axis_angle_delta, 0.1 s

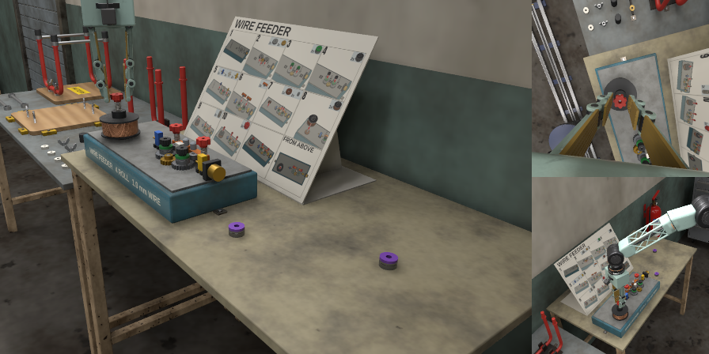R 795 598 1012, 0 0 -100, 93 -38 0, 38. Base. Camera 309 -643 1308, 57 73 -38, 79 -61 1

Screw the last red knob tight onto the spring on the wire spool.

position: 0.0 0.0 0.2; rotation: 0.00 0.00 1.00 21.0; gripper: 4.4
base: 0.0 0.0 0.0
